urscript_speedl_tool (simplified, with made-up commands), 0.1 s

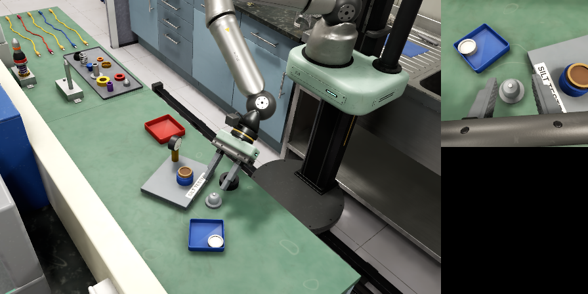R 37 702 694, -47 65 -60, -78 0 62, 44. Camera 768, 4 65 76, 100 -7 0

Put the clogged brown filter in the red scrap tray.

speedl(in_tool([0.059, 0.171, -0.053, -0.35, 0.00, 0.31]), a=5)
rq_move(146)
